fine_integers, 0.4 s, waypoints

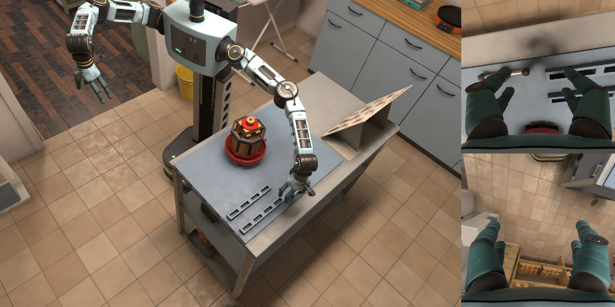R 554 -133 341, 0 0 -100, 0 100 0, 112, tips 19 -66 131, 19 66 131, -19 66 131, -19 -66 131. L 334 719 95, 0 0 -100, 91 -41 0, 79, tips 19 47 131, 19 -48 131, -19 -49 132, -19 49 132. Base. Camera 1123 789 1285, -54 -27 -80, -54 83 9
55388,-13301,34137,-22,-31408,14,11170,1858,-6584,13116,1857,6569,13122,-1857,6569,13122,-1857,-6569,13122,33392,71904,9497,-26381,-17010,17,7925,1855,4698,13119,1857,-4847,13148,-1857,-4907,13150,-1857,4910,13151,0,0,0

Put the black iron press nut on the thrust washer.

55349,-13270,34187,-24,-31415,3,11170,1858,-6583,13116,1857,6567,13123,-1857,6567,13123,-1857,-6567,13123,30394,72683,9171,-19317,-24732,46,4538,1858,2772,13112,1857,-3128,13144,-1857,-3167,13146,-1857,3170,13146,-16,0,1
